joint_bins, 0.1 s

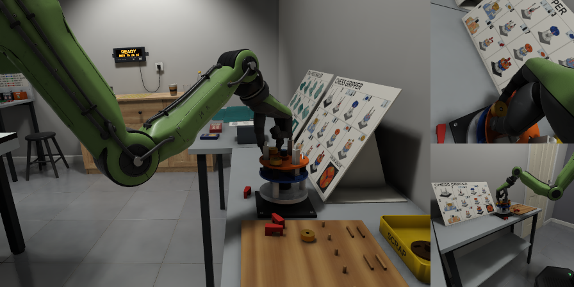R joints 20 3 103 -86 2, 573 -183 133, -1 -4 -100, 100 -4 0, 15, tips 16 26 124, 16 68 125, 7 45 75, -10 40 67. Torso joints 765. Base. Camera 53 -676 352, 56 78 -27, 80 -59 -5

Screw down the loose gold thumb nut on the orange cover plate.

128 128 128 128 128 27 124 131 128 132 126 128 128 128 128 128 128 128 128 128 128 128
